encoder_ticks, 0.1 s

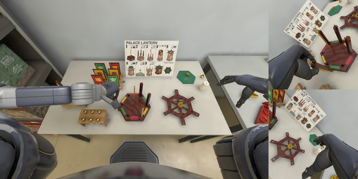R joints 92 46 -41 110 69 -107 -25, 346 -431 336, 0 1 -100, 97 26 1, 96, tips 15 -12 123, 21 106 124, 4 106 125, -13 107 122, -28 104 102. L joints 54 84 -109 131 39 -61 66, 372 104 247, 0 1 -100, -90 44 0, 7, tips 16 -30 124, 17 -60 126, 7 -45 62, -10 -42 56, -22 -41 51. Torso joints 686. Base. Head 0 57. Camera 102 0 753, 54 0 -84, 0 -100 0
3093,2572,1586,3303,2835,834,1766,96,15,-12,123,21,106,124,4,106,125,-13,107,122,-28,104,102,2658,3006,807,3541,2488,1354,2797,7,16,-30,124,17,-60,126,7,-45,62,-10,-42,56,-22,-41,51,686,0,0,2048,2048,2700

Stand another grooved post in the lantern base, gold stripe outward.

3093,2573,1587,3303,2836,833,1767,96,15,-12,123,21,106,124,4,106,125,-13,107,122,-28,104,102,2547,2965,805,3542,2446,1297,2848,0,18,-47,119,19,-43,119,7,-45,62,-10,-42,56,-21,-41,51,685,0,0,2048,2050,2699
